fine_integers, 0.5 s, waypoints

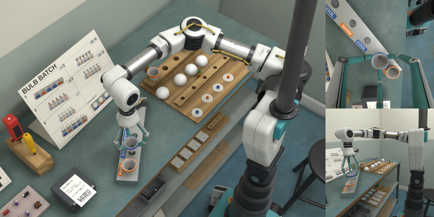R 462 221 105, 0 0 -100, -78 63 0, 50, tips 0 -31 199, 28 16 199, -27 16 199. Base. Camera -160 900 1488, 35 -50 -79, -82 -57 0
46157,22085,10521,13536,-28344,-8,5002,0,-3110,19890,2778,1645,19918,-2652,1576,19910,0,0,0

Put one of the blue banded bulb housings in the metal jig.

46157,22085,7521,13547,-28339,-135,3566,0,-1498,19557,644,316,19269,-548,351,19257,-3,38,2
